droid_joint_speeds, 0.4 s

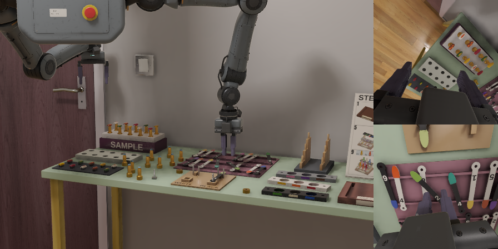R joints 11 93 -81 107 -22 -13 -61, 131 -535 65, -3 -1 -100, 39 92 -2, 22. L joints 34 -16 -30 76 12 -114 22, 533 -44 283, 0 0 -100, 0 -100 0, 94. Torso joints 669. Base. Camera -1977 -113 582, 97 -12 -19, -13 -99 0

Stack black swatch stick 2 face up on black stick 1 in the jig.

[0.03, -0.20, 0.12, -0.25, -0.15, 0.01, -1.19, 0.77, 0.00, 0.00, 0.00, 0.00, 0.00, 0.00, 0.00, 0.00, 0.000, 0.000, 0.000, 0.000]
